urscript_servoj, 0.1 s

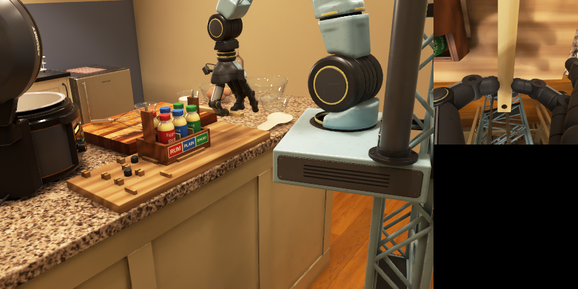R joints 23 9 1 138 -4 32 91, 435 -161 122, 0 -4 -100, -34 -94 4, 15, tips 0 -21 157, 30 97 175, 0 18 159, -30 98 175. Torso joints 550. Camera -44 982 470, 40 -85 -34, -91 -41 -5
servoj([0.4022, 0.1515, 0.0214, 2.4157, -0.0718, 0.5641, 1.5949])
rq_move(229)
set_thumb([0.000, -0.021, 0.157])
set_index([0.030, 0.097, 0.175])
set_middle([0.000, 0.018, 0.159])
set_ring([-0.030, 0.098, 0.175])
set_torso([0.550])

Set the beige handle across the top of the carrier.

servoj([0.4121, 0.0611, 0.0340, 2.3765, -0.0560, 0.6884, 1.4427])
rq_move(254)
set_thumb([0.000, -0.011, 0.152])
set_index([0.030, 0.094, 0.176])
set_middle([0.000, 0.000, 0.150])
set_ring([-0.030, 0.095, 0.176])
